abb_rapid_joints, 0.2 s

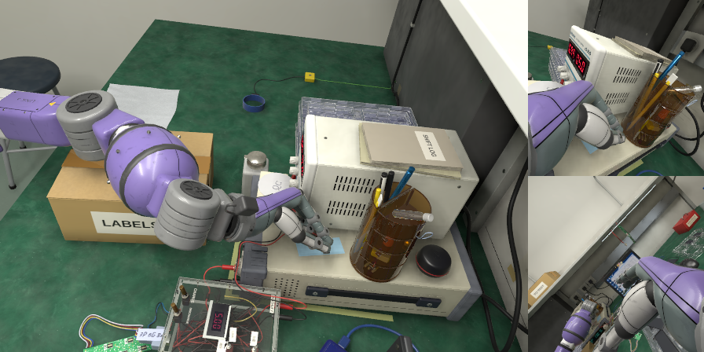R joints 94 26 7 130 -101 80 -91, 483 -86 1054, -3 100 -7, 99 4 12, 96, tips 15 -12 123, 21 106 124, 4 106 125, -13 107 122. L joints 146 39 -99 44 35 -83 145, 758 550 908, 70 44 -56, 52 -86 -2, 0, tips 15 -39 125, 17 -52 126, 7 -44 74, -10 -40 66. Torso joints 149. Camera 966 211 1385, -53 51 -68, 63 77 8
T_ROB_R: MoveAbsJ [93.7,26.0,6.5,129.9,-101.2,79.5,-91.4], vmax, fine, tool0;
T_ROB_R: g_MoveTo 96.0;
T_ROB_R: Set_thumb [14.9,-12.0,123.1];
T_ROB_R: Set_index [21.1,105.6,124.2];
T_ROB_R: Set_middle [3.9,106.3,125.3];
T_ROB_R: Set_ring [-12.6,106.7,121.6];
T_ROB_L: MoveAbsJ [146.1,38.8,-99.5,43.7,35.4,-82.6,145.4], vmax, fine, tool0;
T_ROB_L: g_MoveTo 0.0;
T_ROB_L: Set_thumb [14.7,-39.1,124.8];
T_ROB_L: Set_index [16.6,-51.5,125.7];
T_ROB_L: Set_middle [6.6,-43.9,74.3];
T_ROB_L: Set_ring [-9.8,-40.1,66.1];
Set_torso [148.8];

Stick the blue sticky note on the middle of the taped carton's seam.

T_ROB_L: Set_thumb [15.7,-43.1,122.8];
T_ROB_L: Set_index [17.6,-46.5,123.7];
T_ROB_L: Set_middle [6.6,-43.9,73.3];
T_ROB_L: Set_ring [-9.9,-40.4,65.7];
